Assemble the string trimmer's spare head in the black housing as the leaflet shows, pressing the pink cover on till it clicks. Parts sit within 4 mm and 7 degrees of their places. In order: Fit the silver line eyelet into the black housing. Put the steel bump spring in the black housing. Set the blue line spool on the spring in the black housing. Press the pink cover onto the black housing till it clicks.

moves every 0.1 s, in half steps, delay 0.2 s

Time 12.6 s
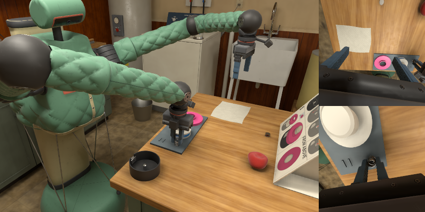C528 R518646442499600500587500451020e426539371 L589591490500600500437500422110e548555608

R472444471
R451464452
R438484435
R431496427e430508454
R431498427e428506458
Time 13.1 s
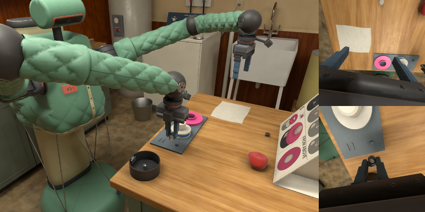C528 R511634434500600500587500451020e416533367 L589590490500600500437500422110e548555608

R432496431e429510459
R435496434e430514461
R444498442e439514469
R454498452e453514476
R468498467e469512484
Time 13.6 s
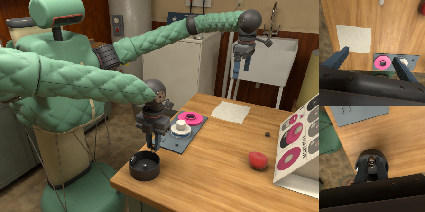C528 R493634416500600500587500451020e394533355 L589590490500600500437500422110e548555608

R478496479
R487498490
hold
hold
hold
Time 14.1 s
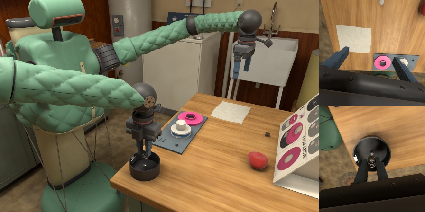C528 R487634409500600500587500451020e383535351 L589590490500600500437500422110e548555608

R497514500
R497532500
R497536500
R497532500
R498528501500500497500
R498526501e519516498
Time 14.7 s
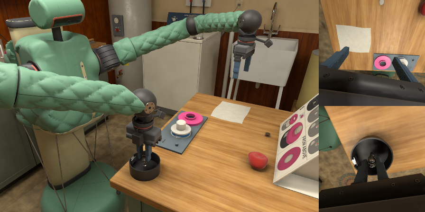C528 R487640409499600500587501451020e385538350 L589590490500600500437500422110e548555608

R497522500
R497520500
R497512500
hold
hold
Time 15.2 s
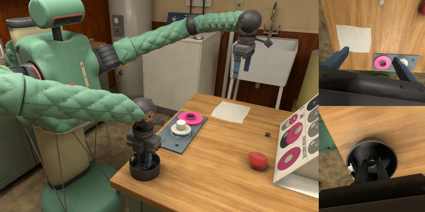C528 R487647409500600500587500451020e387540349 L589590490500600500437500422110e548555608

R497500500500500500536
hold
hold
hold
hold
